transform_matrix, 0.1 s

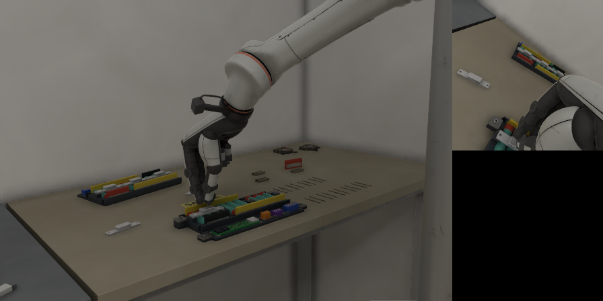R 380 465 864, 0 1 -100, 75 66 0, 0, tips 22 61 175, 33 72 178, 7 68 175, -14 60 81, -31 59 74. Base. Camera -518 355 1149, 98 7 -21, 6 -100 -3
matrix: -0.659 0.752 -0.004 0.380 0.752 0.659 0.006 0.465 0.007 0.001 -1.000 0.864; gripper: 0.000; thumb: 0.022 0.061 0.175; index: 0.033 0.072 0.178; middle: 0.007 0.068 0.175; ring: -0.014 0.060 0.081; little: -0.031 0.059 0.074
base: 0.000 0.000 0.000

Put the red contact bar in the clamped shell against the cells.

matrix: -0.656 0.755 -0.004 0.392 0.755 0.656 0.005 0.459 0.006 0.001 -1.000 0.868; thumb: 0.022 0.053 0.174; index: 0.034 0.082 0.178; middle: 0.008 0.084 0.177; ring: -0.014 0.058 0.087; little: -0.031 0.058 0.078
